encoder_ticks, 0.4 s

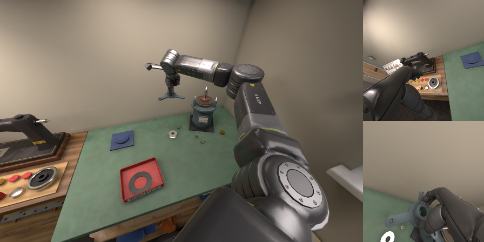R joints 105 57 -101 74 -116 75 -116, 586 -485 296, 1 0 -100, 72 -69 0, 34, tips 15 21 124, 24 70 125, 5 71 125, -10 43 56, -22 42 51. L joints 111 37 -85 95 -103 86 -122, 531 146 418, 0 0 -100, -100 0 0, 96, tips 15 12 123, 21 -106 124, 4 -106 125, -13 -107 122, -28 -104 102. Torso joints 349. Base. Head -44 40. Camera 59 -61 650, 54 -53 -65, -69 -72 1
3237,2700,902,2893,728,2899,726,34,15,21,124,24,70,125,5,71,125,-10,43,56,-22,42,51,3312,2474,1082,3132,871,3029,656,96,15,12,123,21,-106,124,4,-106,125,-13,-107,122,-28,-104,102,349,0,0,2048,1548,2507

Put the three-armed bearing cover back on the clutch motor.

3301,2787,921,2879,724,2967,663,20,16,41,119,23,60,124,6,61,122,-11,44,56,-21,41,52,3311,2475,1082,3132,871,3029,655,96,15,12,123,21,-106,124,4,-106,125,-13,-107,122,-28,-104,102,349,0,0,2048,1548,2506
